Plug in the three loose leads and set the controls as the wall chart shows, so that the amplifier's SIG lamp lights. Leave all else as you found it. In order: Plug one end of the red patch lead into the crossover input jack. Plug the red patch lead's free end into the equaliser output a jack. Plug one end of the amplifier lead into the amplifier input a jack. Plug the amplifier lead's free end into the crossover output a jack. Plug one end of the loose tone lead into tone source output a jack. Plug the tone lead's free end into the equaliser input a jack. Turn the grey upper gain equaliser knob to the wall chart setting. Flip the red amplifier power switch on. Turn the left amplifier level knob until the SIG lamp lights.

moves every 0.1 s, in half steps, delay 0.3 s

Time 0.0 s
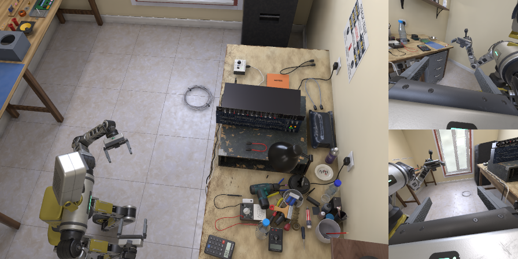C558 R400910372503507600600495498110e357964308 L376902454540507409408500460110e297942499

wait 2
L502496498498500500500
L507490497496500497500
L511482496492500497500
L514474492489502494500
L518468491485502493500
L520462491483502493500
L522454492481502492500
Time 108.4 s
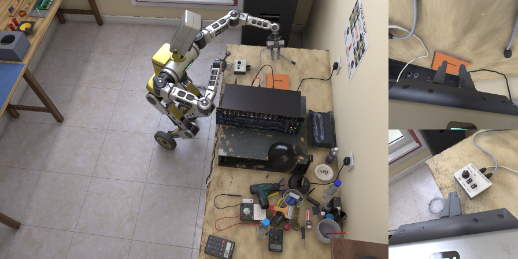C558 R533937647535567565588500452000e491913543 L618942655511578439598501518029e544895712

L557508523504446503500
L559510523504450503500
L559512521504456503500
L548510517502468502500
L533508510500482500500
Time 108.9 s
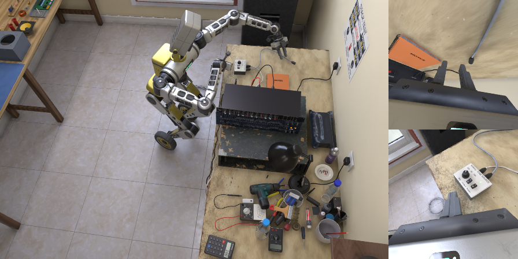C558 R533937647535567565588500452000e491913543 L634944662537581455577500564029e546893709

L519504506500492500500
hold
hold
hold
hold
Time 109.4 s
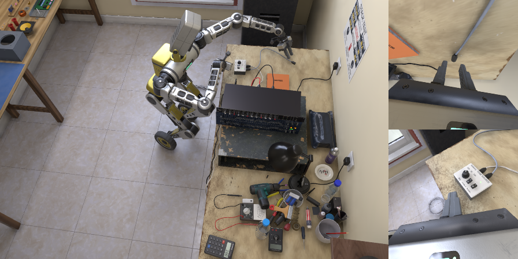C558 R533937647535567565588500452000e491913543 L644946665545582465561501579029e550893702

hold
L504506499
L509512498500500498500
L514522492
L516530489500498498500
L519536487
L518532489
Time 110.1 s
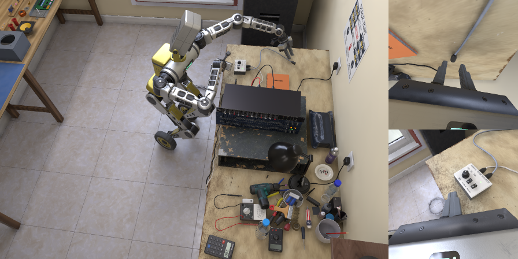C558 R533937647535567565588500452000e491913543 L645948664545582465562500579029e551895700

L516526491
L512522490
L508516491
L505510497
hold
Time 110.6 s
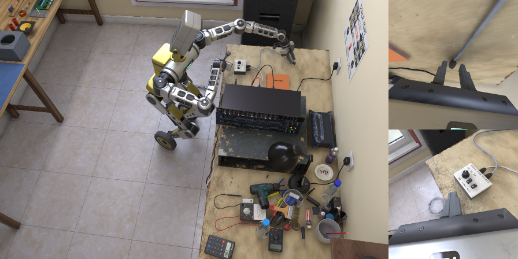C558 R533937647535567565588500452000e491913543 L649956661546582465561500579029e554900692

hold
L500500500500500500471
hold
hold
hold
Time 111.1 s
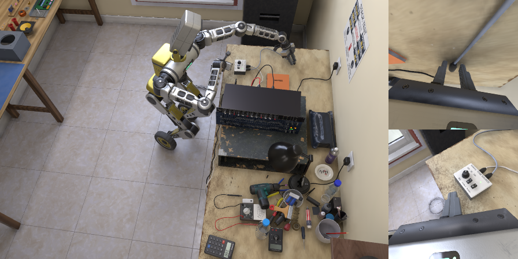C558 R533937647535567565588500452000e491913543 L650958660546582465561500579029e555901691

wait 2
R493492495500500500512 L496488497500502500500
R484480487498502500500 L489472494500504500500
R471460470498504500500 L476450489500512500500
R462444454498506502500 L459432482500522500500
R460434440495508503500 L440422475498528498500
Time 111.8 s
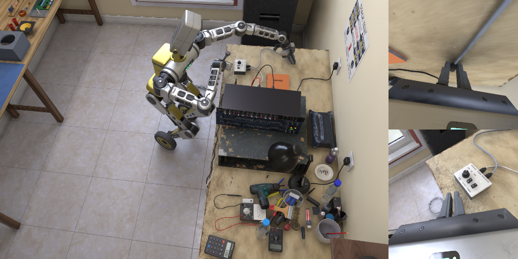C558 R532935646536567565588500452012e491911542 L649955660546582464562500578016e554899693

R464430430495510503500 L427420468498532498500
R472428420495510503500 L417428464498534500500e466474553
R479428413495510503500 L412436459498532500500e467482547
R486428412495510505500 L406446456498530500500e470494543
R492432409495510505500 L405452454498528502500e473498536
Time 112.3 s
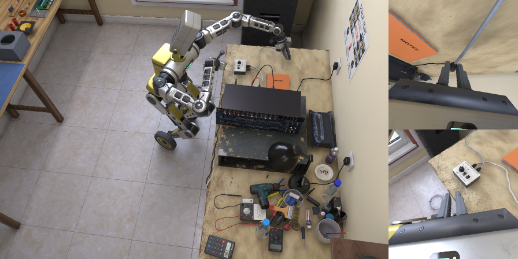C558 R522918629540570560583500445012e483901529 L633936653536581453580499560016e546891707

R499436406495510503500 L405456450498528502500e477498528
R503438405495510503500 L406458446498526502500e482500521
R509438406495510503500 L407462444498526502500e487498514
R513442405495510503500 L407468440498524502500e493494507
R518446404495508503500 L408472434498524500500e498490500
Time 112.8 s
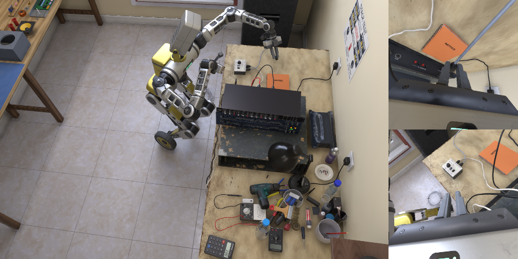C558 R520899604543574553578500437012e470893517 L607922640523579444593499537016e540890717

R520450402495508503500 L407472430498526500500e503488492
R527452399495510503500 L410476427498524502500e509482483
R531454398495512503500 L414480423498524502500e515476474
R537456399495510503500 L419482418498524500500e518472467
R541462400495510503500 L422486415498522500500e522470457
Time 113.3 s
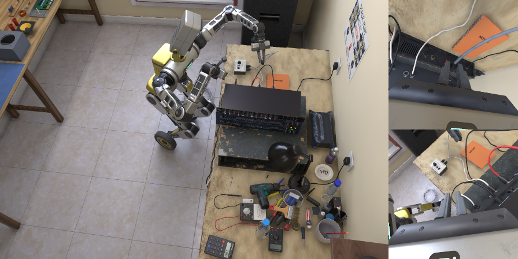C558 R525885577544577546572500431012e461888512 L582915622510579439599499515016e539887716

R547470399497512504500 L429490412498522502500e524466447
R553474400495512503500 L433490409498522502500e526464438
R558484403495510505500 L436494403498520502500e526466425
R561492410495510503500 L443498400498518502500e525470417
R559504423496508501500 L452500406498514500500e519472418
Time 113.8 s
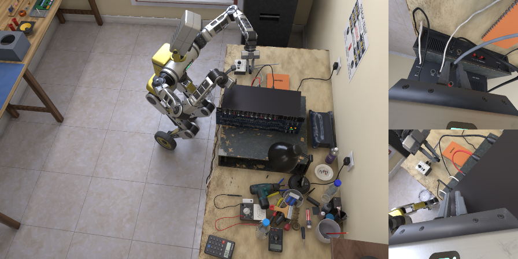C558 R536875549546580539565500424012e462881514 L561911599496578437600500494016e545878703

R552514440498506502500 L462500418498508500500
R535530464 L476500443498504500500
R522540482 L488500465
R510542492498502500500 L495498483
R502536498
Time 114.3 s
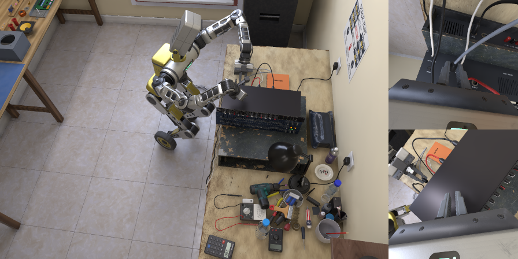C558 R550877530545582535561501421012e469877521 L549911576489577437598500483016e550872682

R500530500
R500526500
R502532500
R502534500
hold
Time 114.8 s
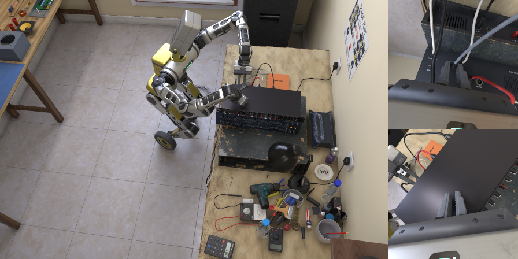C558 R551883529548581535560499420011e467882517 L548910574489577437598500483016e550871681

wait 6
L503502496
hold
hold
hold
L501506494
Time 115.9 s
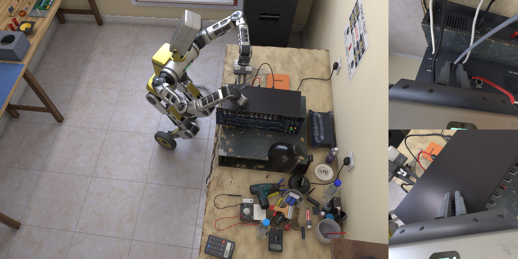C558 R551883529549580535560499420011e467882517 L548911574489577437598500483016e550871680

L500510490
L499520484
L498526477502500500500
L497528471
L498522469
L497516473500502502500e501498474
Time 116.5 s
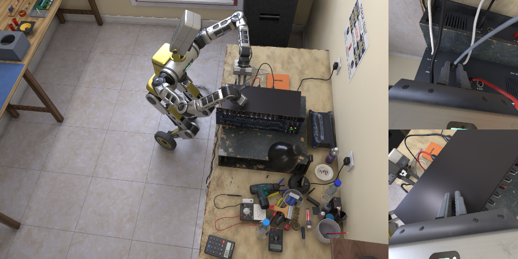C558 R551883529549580535560499420011e467882517 L548914571489577437598500483016e551872677

L496508475
L496502475
L496500475498498500500
L498500477
L499500482498500502500
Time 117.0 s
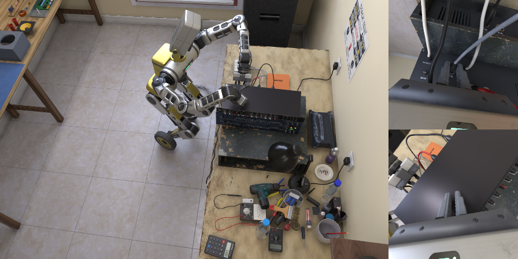C558 R551883529549580535560499420011e467882517 L547918565488577437598500481016e552872670

L498500479
L498500477
hold
R502534500 L498502479
hold
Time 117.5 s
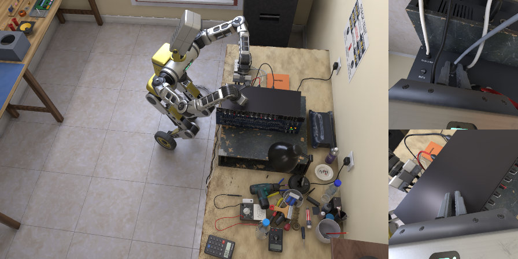C558 R551883529549580534560498420011e467882517 L546918563487576436598501481016e552873669

hold
L499502486498498500500
L500502490500498500500
R502534500 L501502496502500498500
L502502500
L502502502
hold
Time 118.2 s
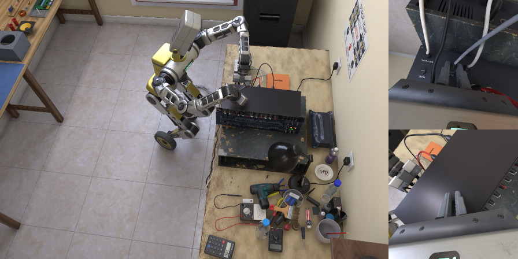C558 R551883529549580535560498420011e467882517 L546918563488576437598500481016e552872669

hold
R502528498 L500504500504500499510
R502518500 L500502498504500499506
R502500500
R500476502 L504500499
R497448508 L502498502
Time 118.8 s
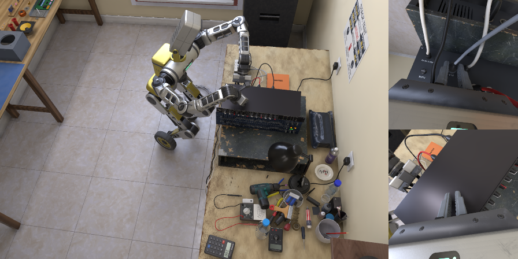C558 R551883529548581535560499420011e467882518 L546918563488577437598500481026e552872669

R489434514498502500514 L503494505
R477436526500504500500 L505490507500498500500
R464444540500506500500 L504484511500498500507
R450462552500508500500 L507466526
R438480560500510500500 L514444543e489482541
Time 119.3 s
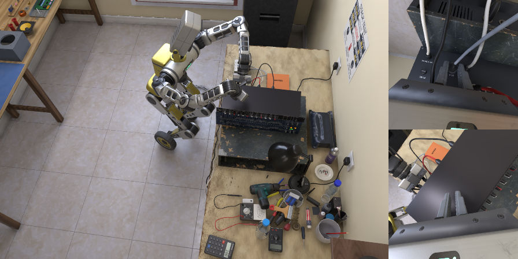C558 R549872532546582534559500419026e469872523 L546918563488577438598500481022e552872670

R429500564500510500500 L508432554e485478550
R426516562500510500500 L502426555502498500500e483478550
R429526554502508500500 L491422547502494500500
R439526546502506502500 L479422537500490500500
R458520531502504502500 L467424524500488500500
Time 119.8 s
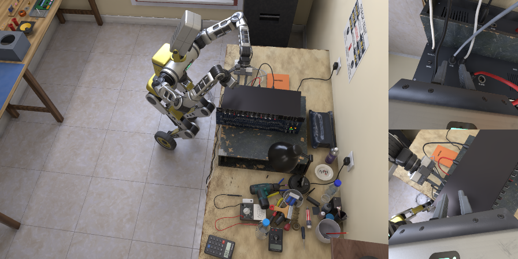C558 R534865547549582529552499415026e459874515 L548905573488577437598500482029e549868681

R476514518 L459428515500486500500e468458510
R489508506 L456434508500484500500
L458442509502486500500
R500500502500500500500 L470460507500490500500
L483478503500494500500
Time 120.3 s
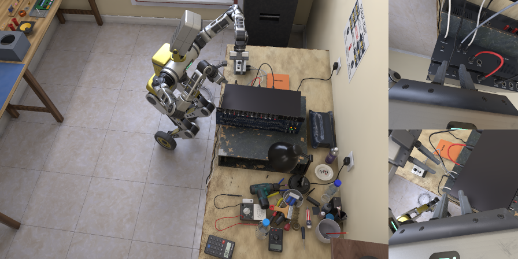C558 R522870556550582527548500412026e454877511 L540884581495577436600500493029e541859686

L492492501
hold
L500500500500500500500
hold
hold
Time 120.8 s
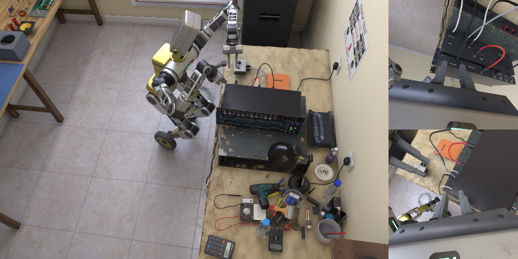C558 R521870556550582527548500412026e454877511 L535876582500577437600500500029e538855686

R500492500e496490499 L500494500e498488502
R500478500e496476499 L500480500e498474502
R500464500e498464500 L500464502e500464502
R500454498e502456502 L500452500e500458500
R500450500e502454502 L500448500e500456498
R500452500e502454502 L498452500e500456498
R500456500e500456500 L500456500e500458500
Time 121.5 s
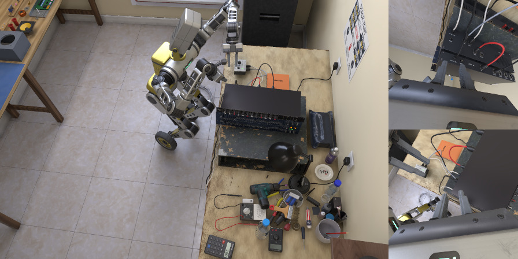C558 R521864556550582527548500412026e453870511 L535870582500577437600500500029e538848686

R500460500e500460500 L502460500e500458500
R500462500e500460500 L500460500e500460502
R500462500e500462500 L500462500e500460500
R500460500e500460500 L500460500e500460500
R500464500e498462498 L500464500e500460502
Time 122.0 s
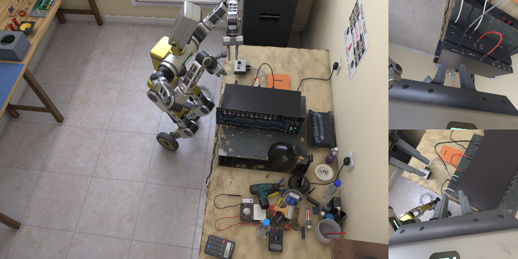C558 R521852556550582527548500412026e454858512 L535857582500577437600500500029e538836686

R500474500e497468495 L500474500e501462504
R500488500 L500488500e502480502
hold
hold
hold
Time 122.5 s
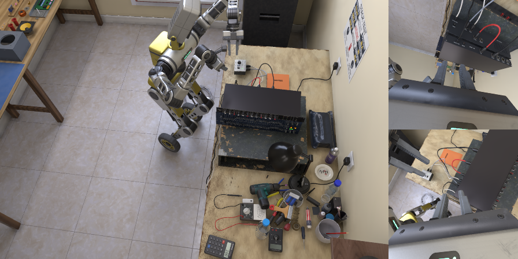C558 R521843556550582527548500412026e453849511 L535848582500577437600500500029e538827686

hold
hold
B501500497
B501500491
B501500483
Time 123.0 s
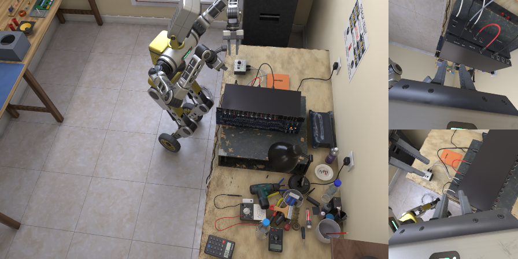C558 R521843556550582527548500412026e453849511 L535848582500577437600500500029e538827686

B501500476
R498500498 B502500469
L500500498 B503500462
B503500456
B503500450
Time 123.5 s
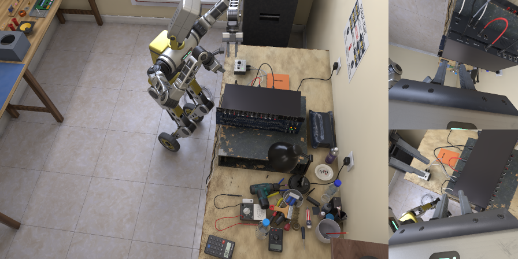C558 R516843550552582524542500409026e445849510 L532848576495577437600500493029e542827679

B503500445
B504500439
B505499434
L498500500 B505499430
R498500500 B505500427
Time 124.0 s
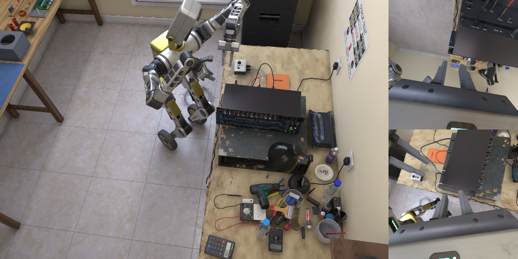C558 R501843536556582513523500403026e423850511 L521848558483577439596500473029e552827657

B505500424
B505500421
B505499418
B505499417
B505500417
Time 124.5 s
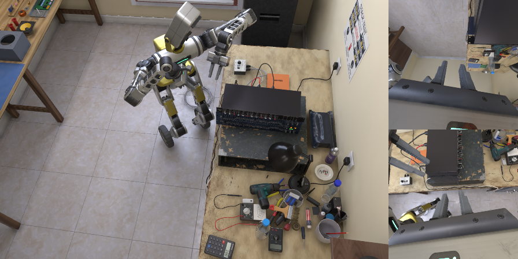C558 R475843522557582497495500400026e393850519 L500848537466577446585500447029e557827624

B505500416
R500500500 L500500500 B506500417
B506499418
B505499420
B505500422
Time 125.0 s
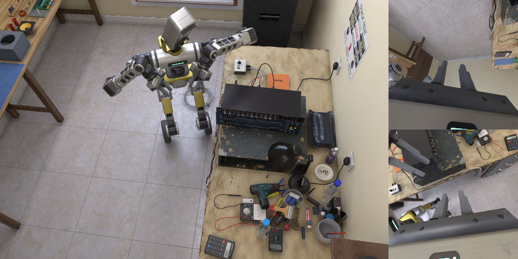C558 R442843516553582479464500407026e364850539 L471848522451577460564500423029e552827586

B505500425
B505500429
B504499433
B504500437
B504500442
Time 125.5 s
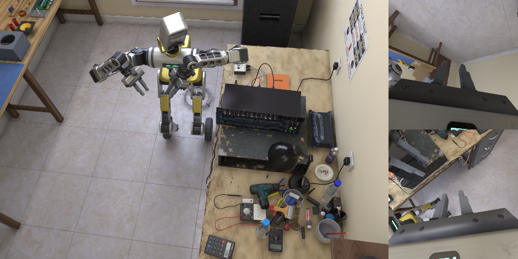C558 R411843519545582465438500421026e343850564 L441848517442577475539500408029e538827555

L502500498 B503500448
R502500498 B503500454
B503500460
B502500467
B501500474
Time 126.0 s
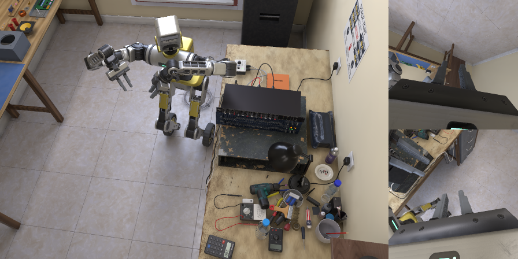C558 R391843527537582456423500436026e334850585 L419848519438577488519500402029e522827535

L502498500 B501500481
B501500488
R502500498 L502500498
B505500502
B515500510
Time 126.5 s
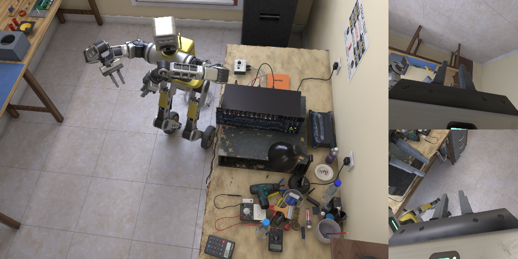C558 R382843532532582453418500443026e331850595 L410848521437577494510500400029e514827528

B526500519
B537501527
B546501533
B553502538
B559502543
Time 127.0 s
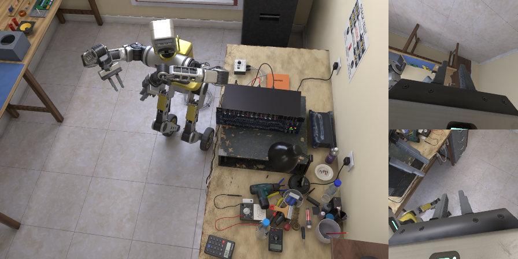C558 R383843519535582454421500439026e328849580 L411848510437577491515500401029e514827522

B564503546
L502500498 B566503548
B566503548
R502500498 B564503547
B561502544
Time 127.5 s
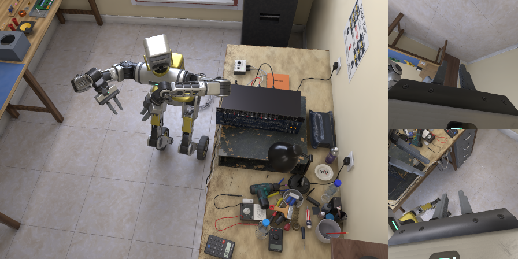C558 R387843480542582461432500427026e323849530 L416848475440577481531500405029e516827504

B555502540
R500498502 B548502535
B539501529
L500500502 B530501522
B519500514
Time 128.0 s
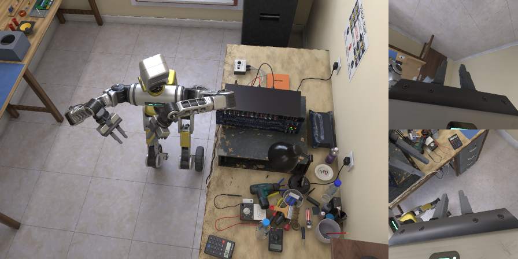C558 R398843442547582468444500417026e327849482 L428848442444577471546500411029e522827487

R497500504 L497500504 B508500506
B501500504
B501500508
B503500515
B505500523
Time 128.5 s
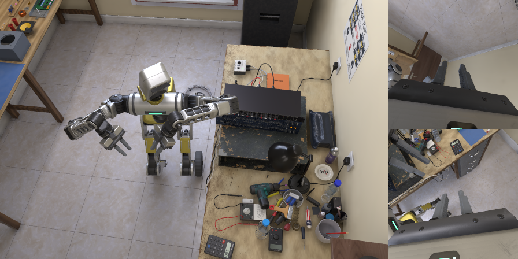C558 R402843432549582470448500414026e330850468 L432848434445577469550500413029e524827483

R502500498 L502500498 B507500530
B508500536
B509500542
B511500548
B512501554
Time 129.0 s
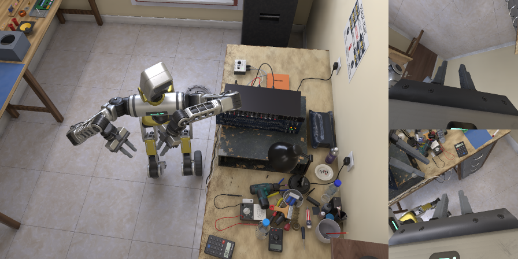C558 R413843427552582475457500410026e336849457 L442848432448577463558500418029e528827489

L502500500 B513501559
B513501563
B514501568
B515501572
R502500500 L502500500500498500500 B516501575
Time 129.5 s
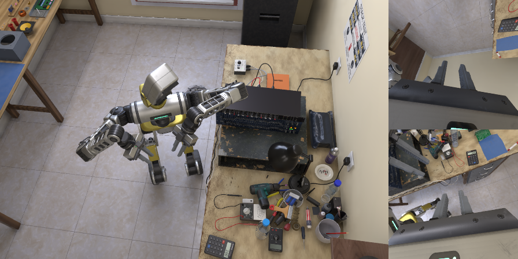C558 R436843420556582486476500403026e356849433 L464848431457577453574500432029e536827505

B516501578
L500500500 B517501580
B518501582
B518501583
B517502584
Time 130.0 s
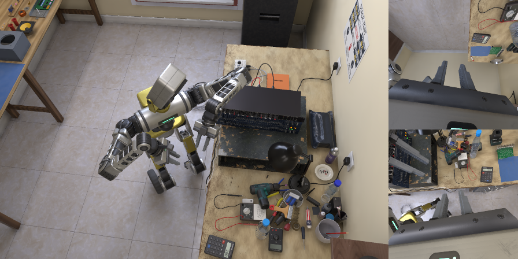C558 R470843419557582503505500400026e389849408 L493848438473577443590500457029e541827530

B517502584
B518501584
B518501582
R500500500 B517501580
B516501578
